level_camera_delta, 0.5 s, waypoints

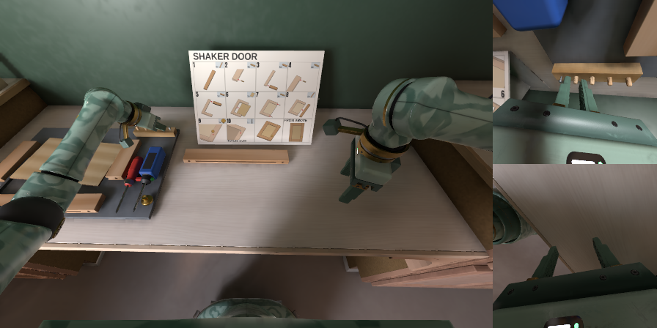R 230 367 220, 0 100 1, 34 0 94, 66. L -314 450 511, 20 82 54, -94 -1 35, 18. Base. Head 0 53. Camera 1270, 0 80 60, 100 0 0

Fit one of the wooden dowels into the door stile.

R500500500 L499508499501500500482 B500500500
